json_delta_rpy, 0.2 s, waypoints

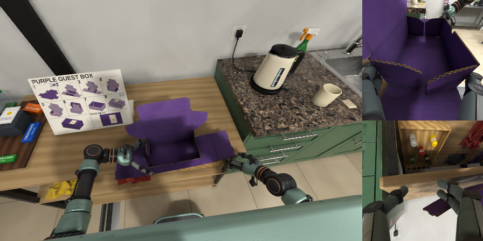R 386 -301 825, 73 28 -62, -23 96 16, 56, tips 0 -37 146, 12 36 147, -12 36 147. L 430 95 855, 5 -93 -37, -100 -6 0, 126, tips 0 83 140, 12 -80 141, -12 -81 143. Base. Head -7 54. Camera 123 -9 1532, 58 -7 -81, -12 -99 0

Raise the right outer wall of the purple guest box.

{"right": {"position": {"x": 10.2, "y": 4.9, "z": 25.7}, "rotation": {"roll": 6.7, "pitch": 6.0, "yaw": 6.4}, "thumb": {"thumb_x": 0.0, "thumb_y": -0.3, "thumb_z": 0.0}, "index": {"index_x": 0.0, "index_y": -0.1, "index_z": 0.0}, "middle": {"middle_x": 0.0, "middle_y": -0.6, "middle_z": 0.0}}, "left": {"position": {"x": -0.4, "y": 0.1, "z": -0.2}, "rotation": {"roll": 0.2, "pitch": 0.0, "yaw": -0.7}, "thumb": {"thumb_x": 0.0, "thumb_y": -14.1, "thumb_z": 6.0}, "index": {"index_x": 0.0, "index_y": 13.0, "index_z": 5.2}, "middle": {"middle_x": 0.0, "middle_y": 12.7, "middle_z": 5.1}}}
